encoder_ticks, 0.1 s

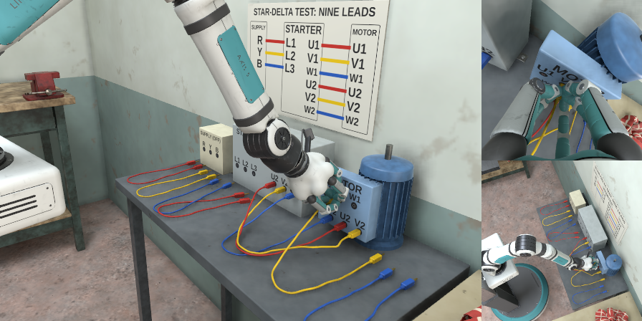R joints 30 42 110 -30 -23 127, 667 -289 111, 72 -19 -66, -45 -86 -24, 4, tips 0 -9 141, 7 -3 141, 5 6 140, -3 12 143, -11 -9 143. Torso joints 718. Base. Camera -56 -674 493, 69 63 -35, 68 -74 0
2386,2529,3303,1707,1788,3489,4,0,-9,141,7,-3,141,5,6,140,-3,12,143,-11,-9,143,718,0,0,2048

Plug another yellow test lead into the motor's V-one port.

2387,2527,3306,1707,1787,3488,0,0,-10,139,3,-1,135,2,3,135,-1,3,135,-2,-2,135,718,0,0,2048
